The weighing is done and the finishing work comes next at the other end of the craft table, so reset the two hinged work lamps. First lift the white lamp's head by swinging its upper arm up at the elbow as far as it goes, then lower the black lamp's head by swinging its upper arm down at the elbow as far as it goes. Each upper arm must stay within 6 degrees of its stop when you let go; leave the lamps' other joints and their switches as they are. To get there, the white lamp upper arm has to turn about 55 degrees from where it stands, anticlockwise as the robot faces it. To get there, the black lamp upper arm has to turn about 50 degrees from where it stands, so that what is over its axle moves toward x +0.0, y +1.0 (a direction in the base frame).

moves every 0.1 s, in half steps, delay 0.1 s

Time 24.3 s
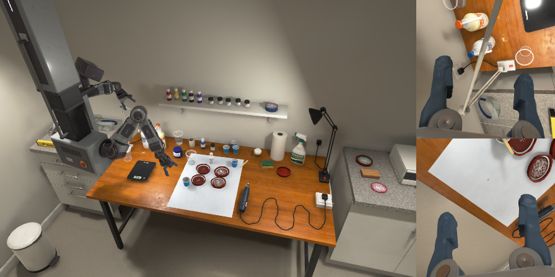C536 R433802584528594519562467571072e399694585 L354737690529592525432539438072e286691640

L500500500
hold
hold
L506524505500500500489
L513550513500500500480
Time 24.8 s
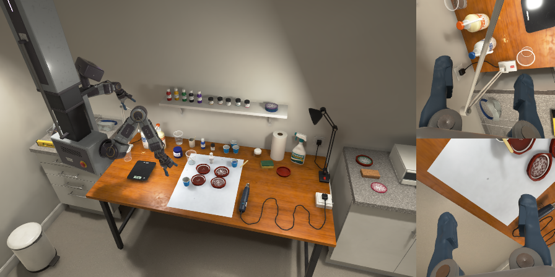C536 R433802584528594519562467571072e399694585 L354737690530592525432539438072e285691640

L521574519
L526584522500500500473
L524582521
L524574518500500500479
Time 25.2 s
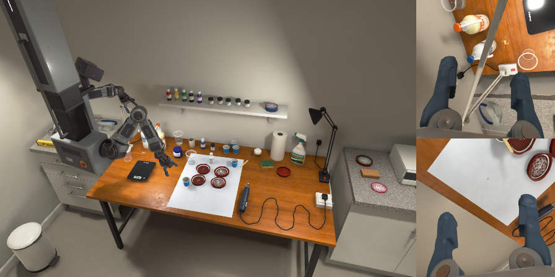C536 R433802584528594519562467571072e399694585 L357750693529592525432538438054e289696645

L517558514
L513542510500500500460
L508524506
L506514505
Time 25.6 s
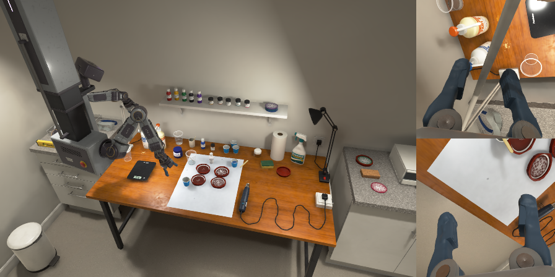C536 R433802584528594519562467571072e399694585 L360759695529592525432538438030e292700648

hold
hold
hold
hold
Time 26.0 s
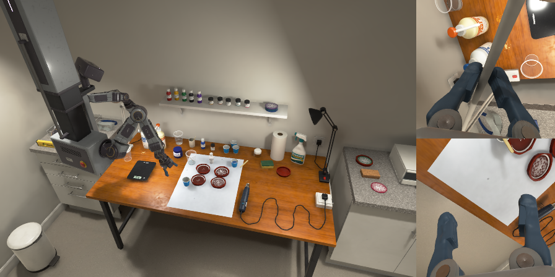C536 R433802584528594519562467571072e399694585 L360761695529592525432538438008e293701648

L500494503501500496500
L498484503499500492500
L495468504497500485500
L491448505494500478500
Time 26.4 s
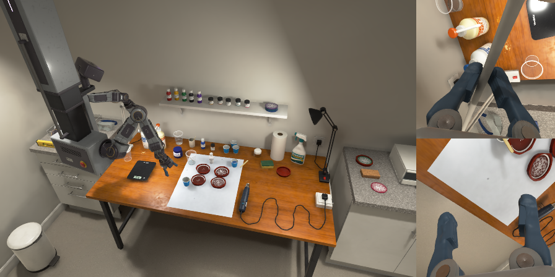C536 R433802584528594519562467571072e398694585 L360760695531592524432539438007e290700649

L487434507494500472500
L481428508493498469500
L478424508493498469500
L474424510492498468500
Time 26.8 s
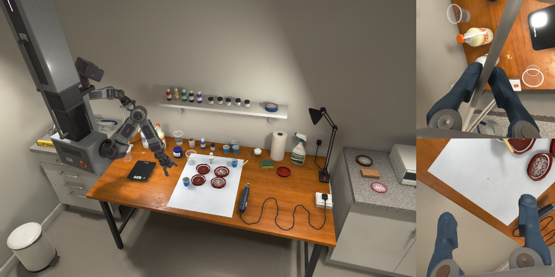C536 R433802584528594519562467571072e399694585 L358751696545587520439547436007e279697653

L471424511492500468500
L469426511493500467500
L465426513493500467500
L462428513491500465500
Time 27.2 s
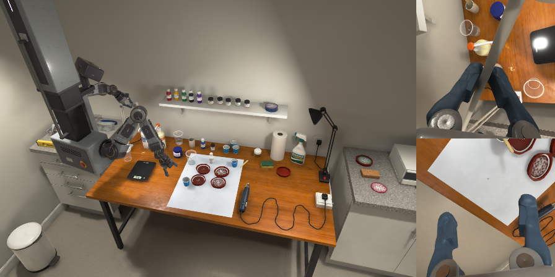C536 R433802584528594519562467571072e399694585 L353740697561578516449554433007e265696656

L459428514491498465500
L458432515493498467500
L455434516493498467500
L451430517493500467500
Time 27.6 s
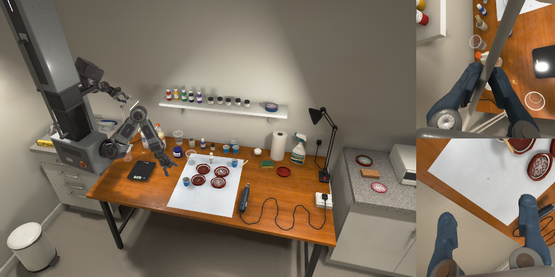C536 R433802584528594519562467571072e399694585 L346730699574566512460559430007e252698658

L448430518491500465500
L446434517493500464500
L449440516493498467500
L451446515495498468500
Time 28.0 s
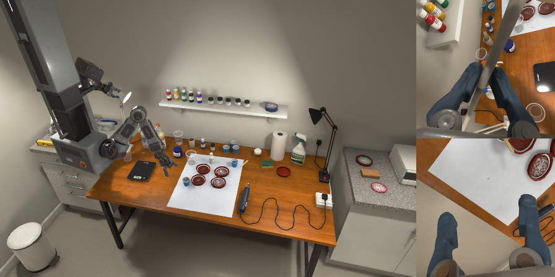C536 R433802584528594519562467571072e398694585 L337722702585551509471561427007e240703659

L455452513497498472500
L459458511497500475500
L467466507498500480500
L475472506499500484500
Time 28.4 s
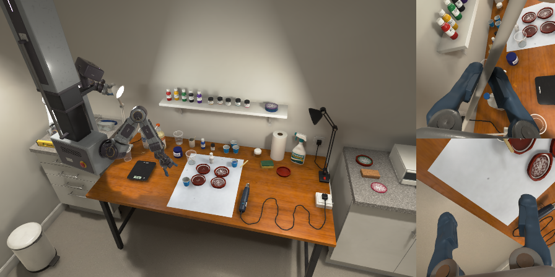C536 R433802583528594519562467571072e398694585 L329717704592539508480562424007e232708659

L485476503499500489500
hold
hold
hold
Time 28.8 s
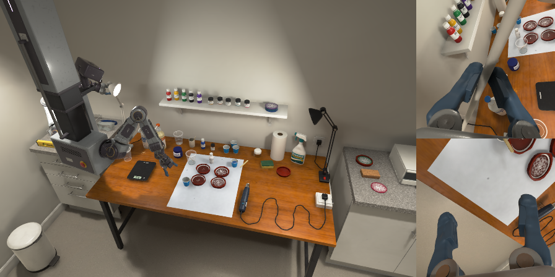C536 R433802583528594519562467571072e398694585 L327716704593535508483562423007e230710659

L499496502501500496540
L499500502502500497540
L499502502501500498540
L499508502498500499540
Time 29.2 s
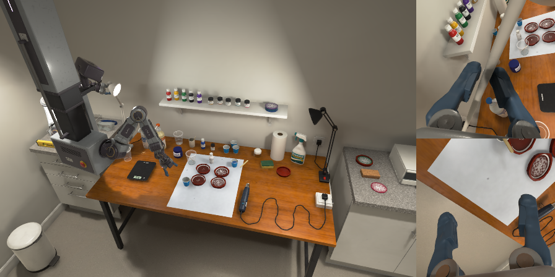C536 R433802584528594519562467571072e399694585 L327715705594533508484564424017e229710659

L498508499497500500540
L496504499499500502540
L477498497500500500538
R500500500 L452494496500500500500
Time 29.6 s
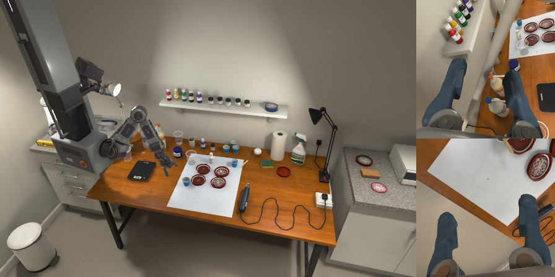C536 R433802584528594519562467571072e399694585 L326716704594533508484563424052e228711658

L423500491
L403510488499500502500
L391532486496492512500
L390550485493482522500e435540460
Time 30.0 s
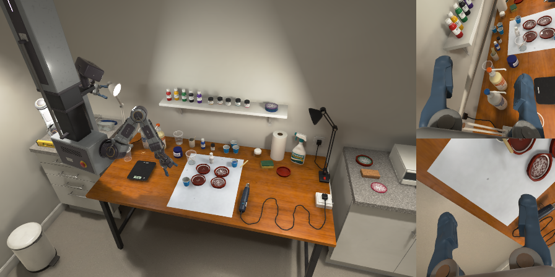C536 R433802584528594519562467571072e399695585 L311717703593534509485562423072e218715653

L391568484492476529500e443552469
L395580482493474532500e453560476
L398588481493476532500e459564481
L402594482491476531500e468564483
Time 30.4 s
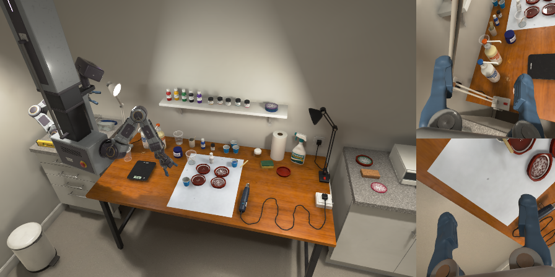C536 R433802584528594519562467571072e399695585 L292730700585549521487557419072e208725648

L405600482491476531500e471566482
L408602481491476531500
L411604481491476531500
L414606481491478531500
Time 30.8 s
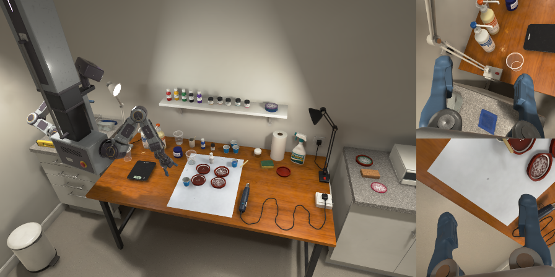C536 R433802584528594519562467571072e399694585 L277747697572563529490551415072e203737644

L416606478492478529500
L416608478492478529500e480554461
L417608476492476529500e477538452
L417610476492476529500e476524440
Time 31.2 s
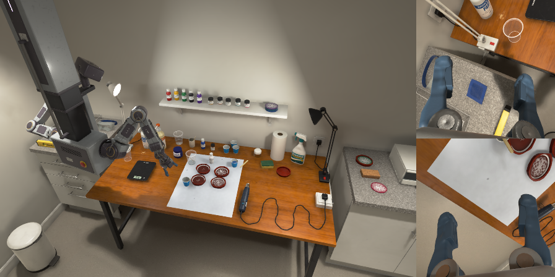C536 R433802584528594519562467571072e399694585 L263765693557575534493546411072e200747638

L418608474491476531500e478516437
L417608473491476531500e481510437
L418606472491474531500e482496438
L419602470493472532500e484482442
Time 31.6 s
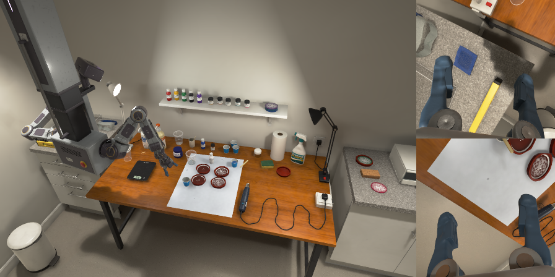C536 R433802584528594519562467571072e399694585 L249784689537585537499540409072e196749627

L421596469491472534500e488470453
L423588468491472534500e492466468
L431572469493472532500e495472484
L441556472492474529500e502474494
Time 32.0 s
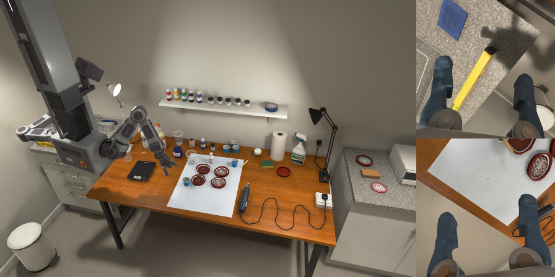C536 R433802584528594519562467571072e399694585 L236799684514592537507536407072e194744620

L456536476493480525500e500478503
L468522483495486519500e503482510
L482512491499492512500e502486507
Le500494503
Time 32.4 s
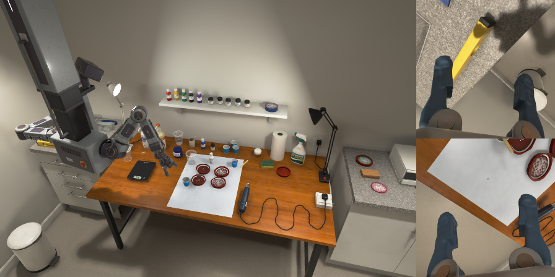C536 R433802584528594519562467571072e399695585 L229804680499594535512535407072e195741620

hold
hold
hold
hold
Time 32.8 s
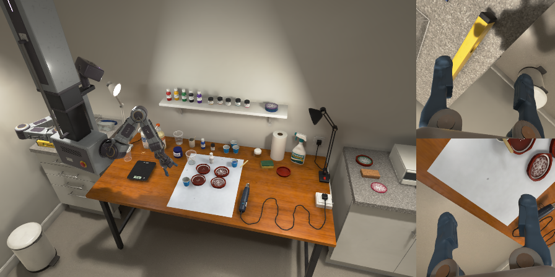C536 R433802584528594519562467571072e399694585 L229805680498594535512535407072e195741621

hold
B500497500
B501492501
B501488501
B501485501
B502481501
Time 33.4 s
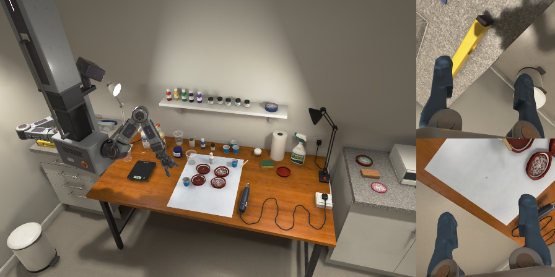C536 R437802583528594519562467571072e403694583 L232805679498594535512535407072e199741619

L501500498 B503477501
B503474501
B503471501
B503467502
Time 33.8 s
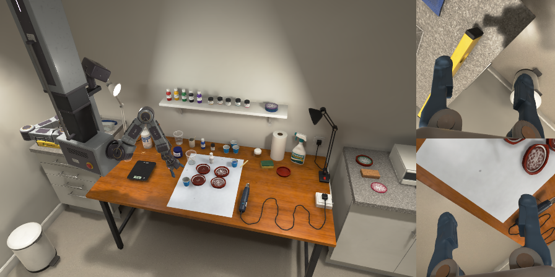C536 R446802580528594519562467571072e414694580 L242804675498594535512535407072e209741615

B504463502
B504460502
B504457502
B505454503
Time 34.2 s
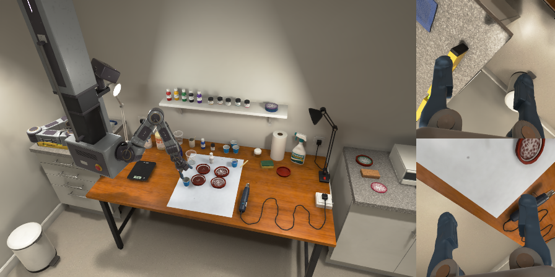C536 R462802575528594520562467572072e430694575 L257804669498594535513535407072e226741608

B506451503
B506448503
L500500500 B506445503
B506443503
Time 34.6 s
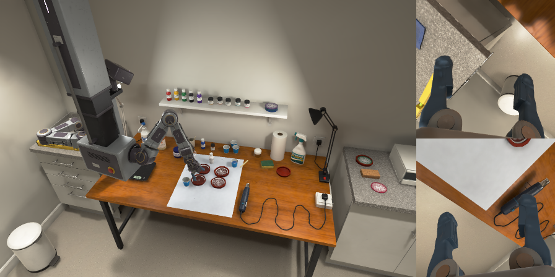C536 R483802570528594520561467572072e452694569 L277804662498594535514535407072e247741600

B506440503
B506438503
B507436503
B507434504
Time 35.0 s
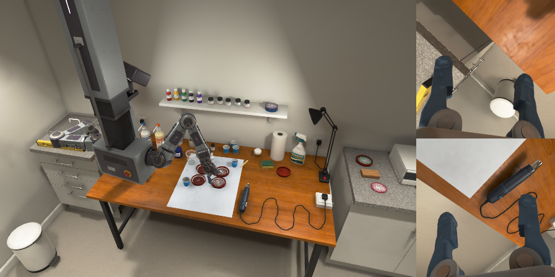C536 R509802562528594520560467573072e478694561 L302804653497594535515535408072e273741591

B507433504
B507431504
B508430504
B508428504
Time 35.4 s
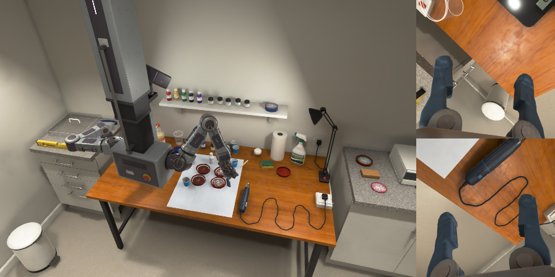C536 R538802555527594520559467573072e507694554 L330804643497594535516535408072e302741580

B508427504
B507427504
B507426504
B508426504
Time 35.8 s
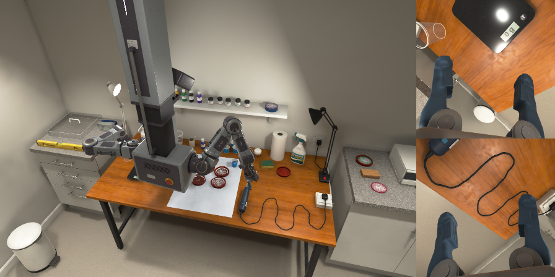C536 R569802548527594521558467574072e539694545 L360804633496594535517535408072e333741570

B508425504
B508425504
B508426504
B508427504
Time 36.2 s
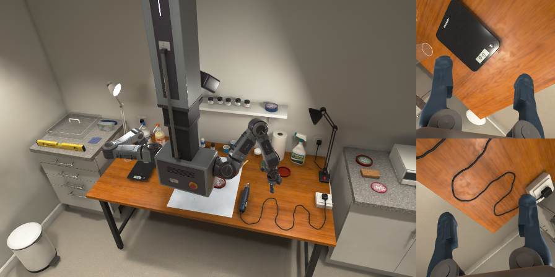C536 R601802540527594521557467575072e571694538 L391805622496594535518535408072e364741559

B508427504
B508427503
B508428503
B507430504
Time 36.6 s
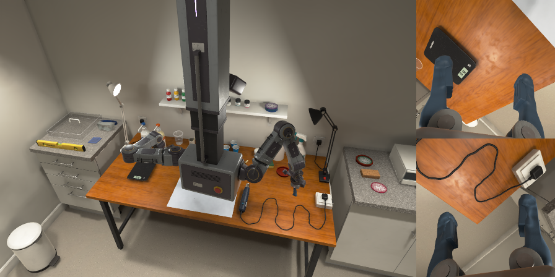C536 R632802533527594521557467575072e602694531 L421804613496594535519535408072e395741550

B507431504
B507432504
B507434504
B507436503
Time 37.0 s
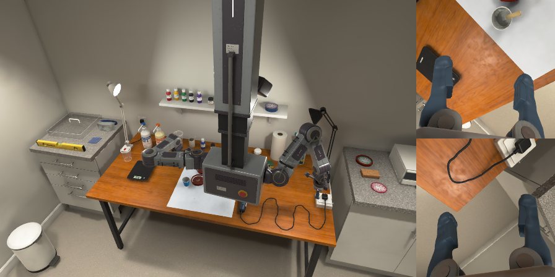C536 R662802527526594522556467576072e631694524 L450804605495594535520535409072e424741541

B507439503
B506441503
B506443503
B506445503
